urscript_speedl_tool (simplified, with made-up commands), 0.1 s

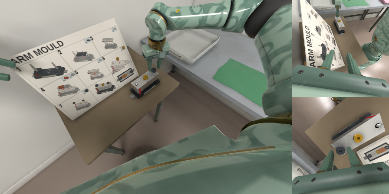R 43 372 399, 0 100 0, -92 0 -39, 39. L -384 202 207, 71 67 23, 25 7 -97, 37. Base. Camera 481, 0 86 51, 100 0 0

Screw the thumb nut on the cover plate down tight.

right: speedl(in_tool([-0.001, -0.002, 0.032, 0.00, 0.00, 0.00]), a=5)
right: rq_move(165)
left: speedl(in_tool([-0.151, 0.010, -0.188, 0.12, 0.09, 0.23]), a=5)
left: rq_move(169)
set_base([0.000, 0.000, 0.00])
